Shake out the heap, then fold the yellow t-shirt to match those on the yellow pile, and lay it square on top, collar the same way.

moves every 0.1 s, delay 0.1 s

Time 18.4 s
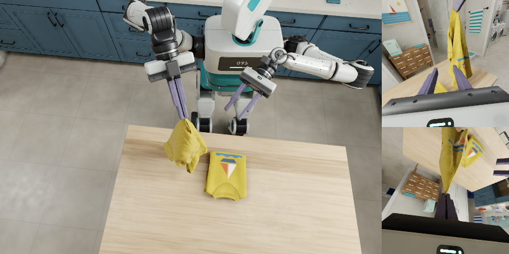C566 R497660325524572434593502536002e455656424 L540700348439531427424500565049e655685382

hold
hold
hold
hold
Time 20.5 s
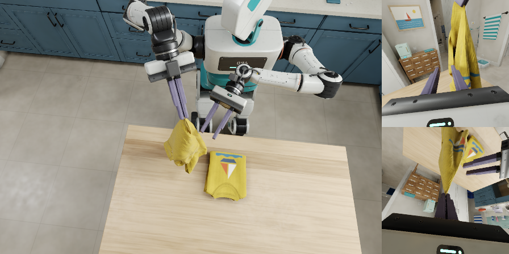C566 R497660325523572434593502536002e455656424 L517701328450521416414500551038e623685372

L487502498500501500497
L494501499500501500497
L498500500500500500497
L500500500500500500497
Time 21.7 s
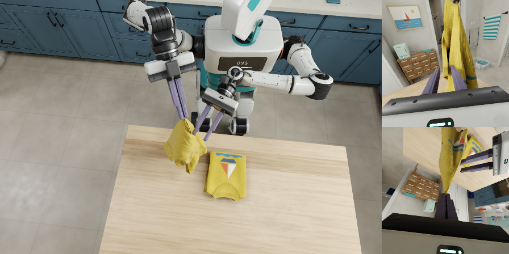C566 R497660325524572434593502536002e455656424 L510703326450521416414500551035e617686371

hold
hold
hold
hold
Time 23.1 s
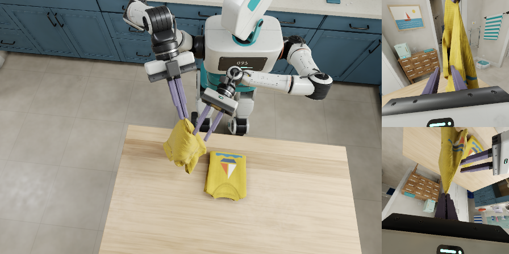C566 R497660325523572434593502536002e455656424 L510703326452521415413500549035e617686371

L498502492500494500500
L499502491500492500500
L499502492500492500500
L499502492500493500500
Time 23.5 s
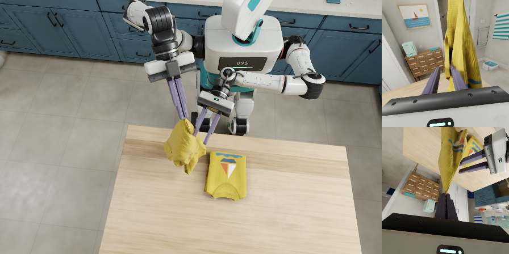C566 R497660325523572434593502536002e455656424 L509704322461521410408500540035e611686372

L499502492500493500500e484498504
L499502494500494500500e486497504
L499500496499496500500
L500500497
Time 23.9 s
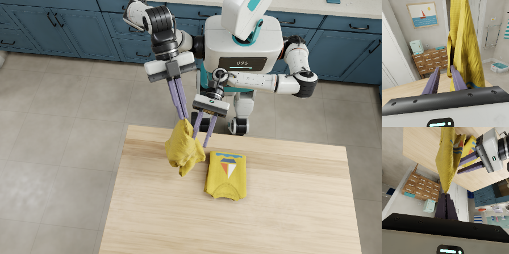C566 R497660325524572434593502536002e455656424 L509704319470521407405500531035e604686373

hold
hold
hold
hold
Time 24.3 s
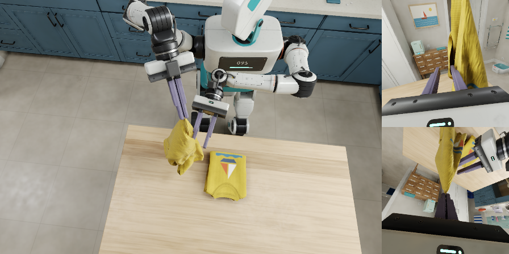C566 R497660325524572434593502536002e455656424 L509704318471520407405500530035e603686373

hold
hold
hold
hold
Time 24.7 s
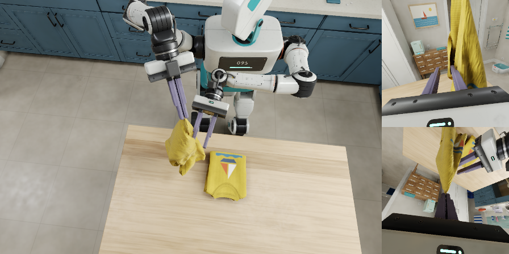C566 R497660325524572434593502536002e455656424 L509704319470520407405500530035e603686373

hold
hold
hold
hold
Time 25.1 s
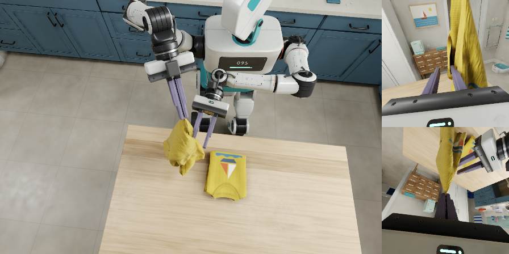C566 R497660325524572434593502536002e455656424 L509704319470520407405500530035e603686373

hold
hold
hold
hold
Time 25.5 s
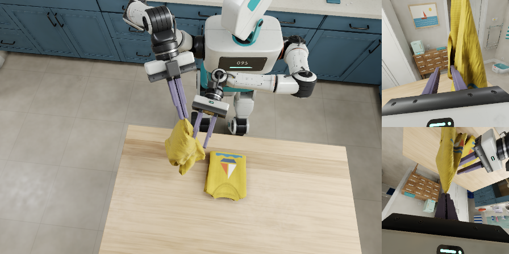C566 R497660325524572434593502536002e455656424 L509704318470520407405500530035e603686373

hold
hold
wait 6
L500500497501499499500
L499501494501499499495
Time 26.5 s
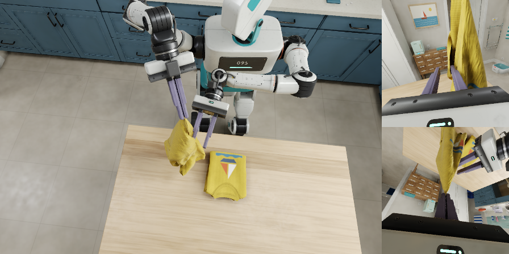C566 R497660325524572434593502536002e455656424 L509704318471521407405500530035e603686373

L498502493
L498502493500500500485
L498501495
L498501497500500500490
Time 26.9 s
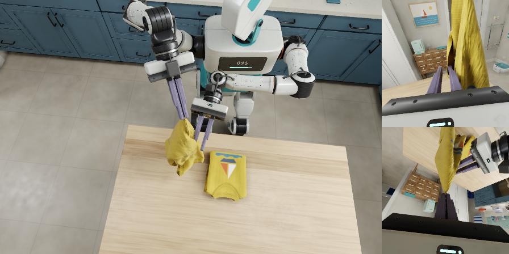C566 R497660325523572434593502536002e455656424 L508705315472522407404500529020e602687373

L497501499
L497500499500500500490
L496500500
L496500501
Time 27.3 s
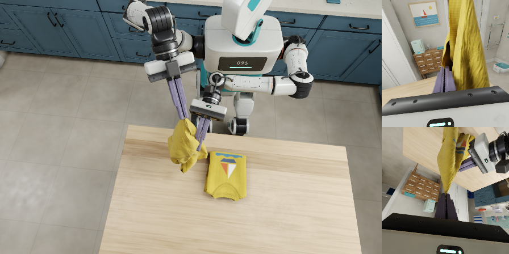C566 R497660325523572434593502536002e455656424 L507705315472522407404500529002e601687373

L497500502
hold
L499499500
hold
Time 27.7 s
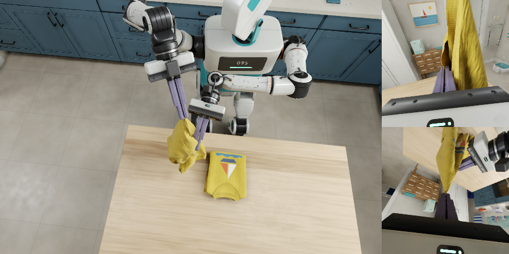C566 R497660325524572434593502536002e455656424 L506705315472522407404500529002e600687373

L500500500
hold
hold
hold
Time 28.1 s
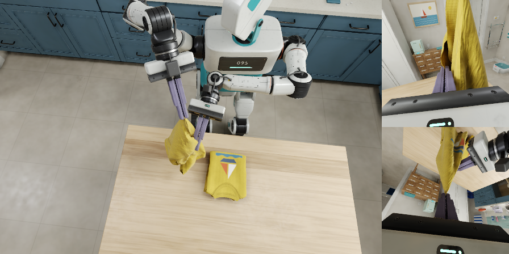C566 R497660325524572434593502536002e455656424 L506705315472522407404500529002e600687373

hold
hold
hold
hold
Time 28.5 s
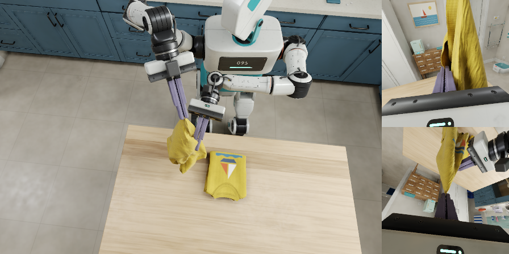C566 R497660325524572434593502536002e455656424 L506705315472522407404500529002e600687373

hold
hold
hold
hold
hold
